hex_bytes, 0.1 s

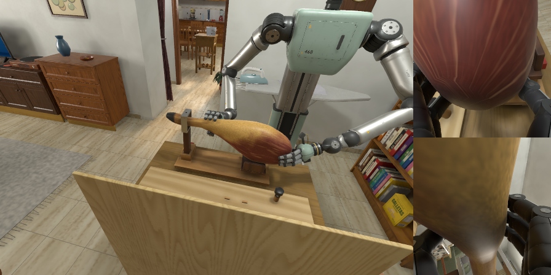R 34 471 760, -35 -36 -87, 7 -93 36, 49, tips 0 -42 143, 23 24 145, 0 25 146, -23 24 145. L 372 594 676, -94 35 1, 14 36 92, 88, tips 0 55 145, 23 -61 147, 0 -50 147, -23 -30 147. Base. Camera 746, 2 59 81, 100 -4 0

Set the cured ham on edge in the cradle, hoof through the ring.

7A17ED8017FB8087E7BA38008008008008008008008008008008008007F981D86F80D8157F96BE800800800800800800800800800800800800800800800
